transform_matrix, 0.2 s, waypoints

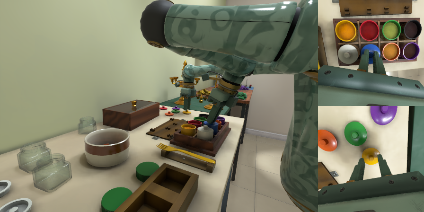R 668 -204 37, 0 0 -100, 23 -97 0, 34. L 376 48 88, 35 -1 -94, -3 -100 0, 12. Base. Camera 104 594 265, 69 -69 -22, -70 -71 3
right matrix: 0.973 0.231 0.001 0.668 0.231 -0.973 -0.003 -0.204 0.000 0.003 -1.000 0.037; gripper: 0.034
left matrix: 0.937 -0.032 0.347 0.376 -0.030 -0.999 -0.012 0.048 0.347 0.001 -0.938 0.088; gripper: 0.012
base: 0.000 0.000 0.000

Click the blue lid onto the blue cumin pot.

right matrix: 0.972 0.235 0.002 0.668 0.235 -0.972 -0.002 -0.204 0.001 0.003 -1.000 0.025
left matrix: 0.941 -0.030 0.336 0.376 -0.028 -1.000 -0.010 0.048 0.336 0.000 -0.942 0.080; gripper: 0.034
base: 0.000 0.000 -0.001
